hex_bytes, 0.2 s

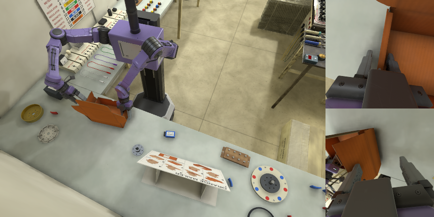R -574 985 675, 45 89 -12, -86 46 22, 92. L -280 1080 600, 0 89 -46, -96 13 25, 36. Base. Camera 1105, -3 85 52, 100 3 0

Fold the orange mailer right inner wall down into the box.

7F878D8628337EE8090468008008008008008009CE800800800
